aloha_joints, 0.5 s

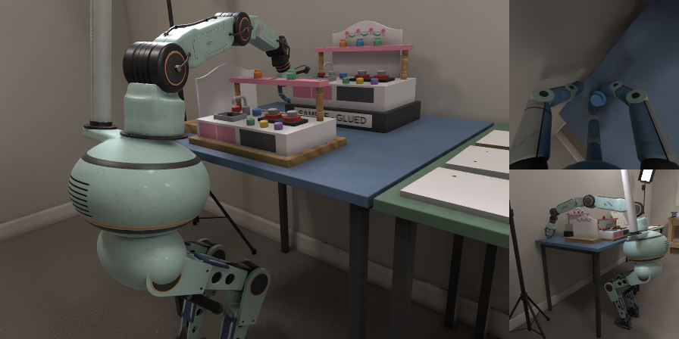R joints -20 61 36 -12 46 -164, 744 250 787, 45 7 -89, -88 -13 -46, 28, tips 0 -26 146, 18 10 148, -17 9 148. Torso joints 155. Base. Camera -538 -884 1060, 63 70 -32, 72 -69 -7
[-0.342, 1.067, 0.634, -0.203, 0.795, -2.859, 0.20, 0.000, -0.026, 0.146, 0.018, 0.010, 0.148, -0.017, 0.009, 0.148, 0.155, 0.000, 0.000, 0.000]

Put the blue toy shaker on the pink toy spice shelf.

[-0.343, 0.915, 0.836, -0.233, 0.768, -2.770, 0.10, 0.000, -0.026, 0.147, 0.010, 0.010, 0.145, -0.008, 0.008, 0.145, 0.155, 0.000, 0.000, 0.000]
